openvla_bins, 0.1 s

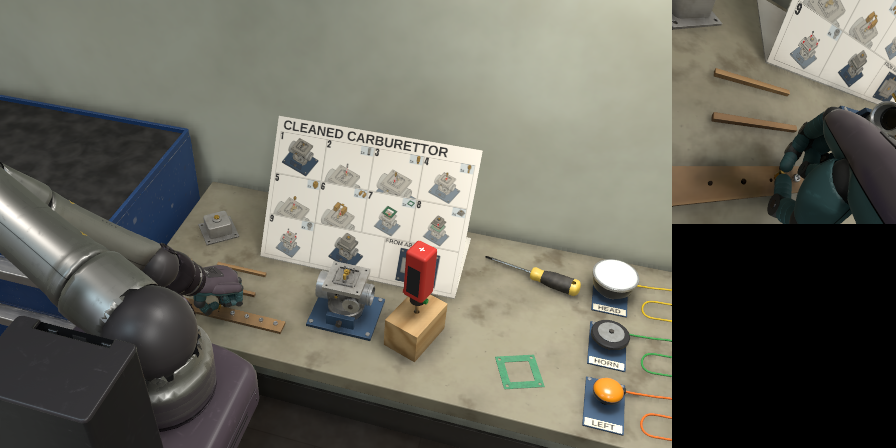R -225 164 1467, 3 74 67, 74 -47 48, 0, tips 17 35 106, 19 53 107, 7 43 71, -10 40 63, -21 39 57. Base. Camera 1097, 0 -76 -65

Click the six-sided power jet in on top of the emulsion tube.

140 120 121 128 128 128 0 129 129 128 128 128 128 128 128 128 128 128 128 128 127 128 128 128 128
